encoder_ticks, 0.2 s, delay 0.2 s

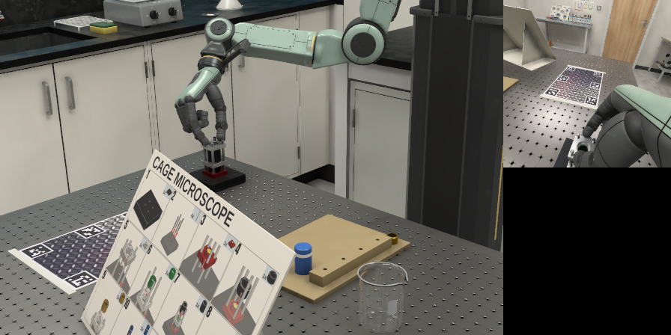R joints 54 11 87 44 -89 -37, 482 -262 113, 4 45 -89, 100 -9 0, 12, tips 19 34 148, 21 78 150, 8 52 87, -13 48 79. Torso joints 767. Camera 1519 1018 660, -63 -69 -36, -73 68 -3
2663,2176,3034,2545,1038,1626,12,19,34,148,21,78,150,8,52,87,-13,48,79,767

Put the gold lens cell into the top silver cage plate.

2655,2172,3069,2542,1013,1644,15,19,32,148,20,80,150,8,53,90,-13,49,79,767
